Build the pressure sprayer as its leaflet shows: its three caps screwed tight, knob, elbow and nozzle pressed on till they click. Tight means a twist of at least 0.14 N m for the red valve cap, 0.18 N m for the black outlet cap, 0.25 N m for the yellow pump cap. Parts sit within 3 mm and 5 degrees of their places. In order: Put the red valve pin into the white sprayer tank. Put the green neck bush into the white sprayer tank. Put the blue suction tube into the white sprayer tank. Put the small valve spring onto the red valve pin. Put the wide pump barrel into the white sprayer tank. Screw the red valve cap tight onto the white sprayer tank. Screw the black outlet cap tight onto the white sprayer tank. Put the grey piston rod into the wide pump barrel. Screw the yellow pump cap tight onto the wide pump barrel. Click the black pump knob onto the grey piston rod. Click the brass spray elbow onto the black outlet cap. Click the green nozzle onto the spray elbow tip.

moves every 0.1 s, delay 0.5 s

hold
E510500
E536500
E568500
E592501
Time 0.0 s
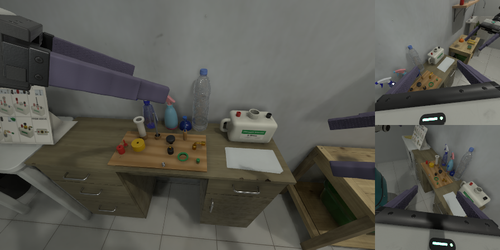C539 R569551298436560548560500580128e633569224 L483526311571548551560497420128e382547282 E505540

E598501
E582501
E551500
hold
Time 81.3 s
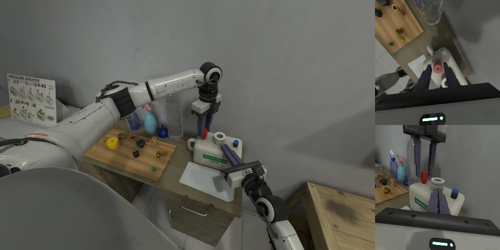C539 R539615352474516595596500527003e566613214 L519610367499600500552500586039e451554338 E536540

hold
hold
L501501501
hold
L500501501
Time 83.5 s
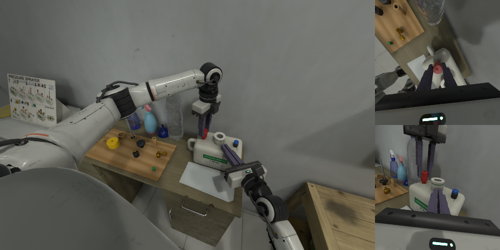C539 R539615352474516595596500527003e566613214 L519610367499600501580500560029e451553338 E536540

L500501500500553500500
L500501501500553500500
L500501501500553501500
L499501501500553501500
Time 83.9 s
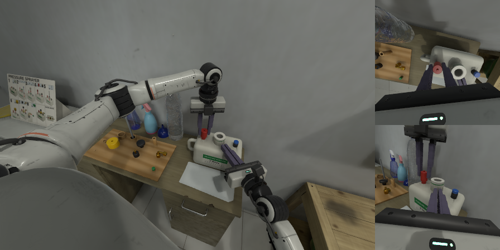C539 R539615352474516595596500527003e566613214 L519610367500600501600500494029e450552339 E536540

L499501501500553500500
L499501501500553500500
L499501501500553500500
L499501502500553500500
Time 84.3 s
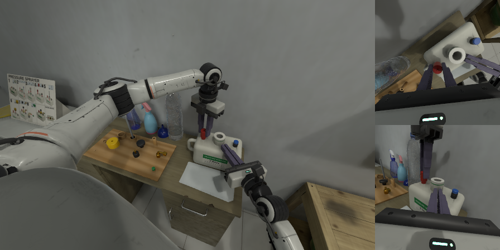C539 R539615352474516595596500527003e566613214 L520610367501600500555500417029e450551339 E536540

L499501502500552500500
L499501502500552500500
L499501502500553500500
L499501502500553500500
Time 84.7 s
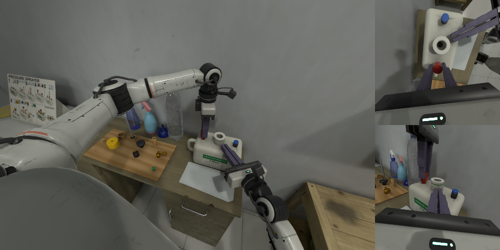C539 R539615352474516595596500527003e566613214 L520611366501600500477500403029e450550339 E536540

L499502502500553500500
L499502502500553500500
L500502502500553500500
L500502503500553500500
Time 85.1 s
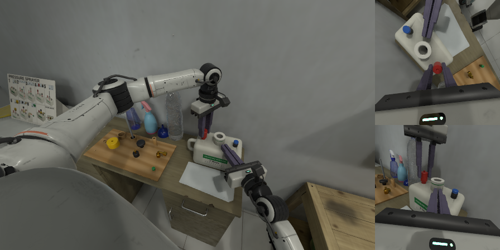C539 R539615352474516595596500527003e566613214 L519611366501600499413500450029e450549339 E536540

L500502503500553500500
L500502502500549500500
L501502502500530500500
L501502501500510500500
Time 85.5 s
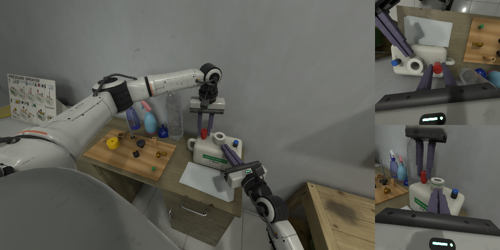C539 R539615352474516595596500527003e566613214 L519611366500600499404500529029e450548339 E536540

hold
L501502501500500500500
L501502501500500500510
hold
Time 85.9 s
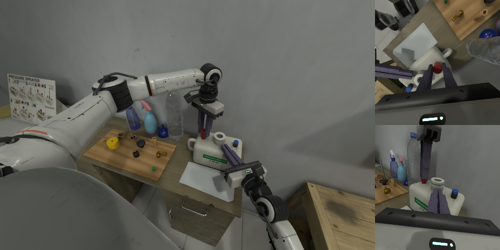C539 R540615352474516595596500527003e566613214 L519611367499600499443500582029e450547339 E536540

hold
hold
L500500500500495500500
L500500500500475500500
L500500501500454500500
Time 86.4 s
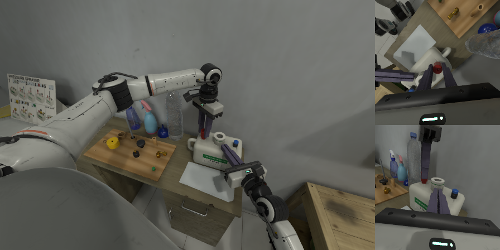C539 R539615352474516595596500527003e566613214 L519611367499600499444500583031e450547339 E536540

L501501501500445500500
L501500500500443500500
L501500500500443500500
L501501501500443500500
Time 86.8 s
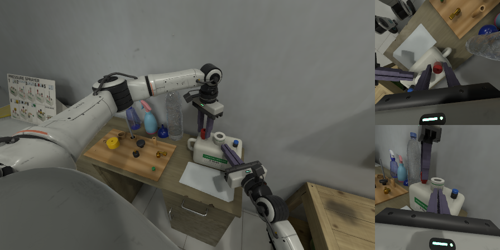C539 R539615352474516595596500527003e566613214 L519611367499600500437500578039e450548339 E536540

L501501501500443500500
L500501501500443500500
L500501501500443500500
L500501501500443500500
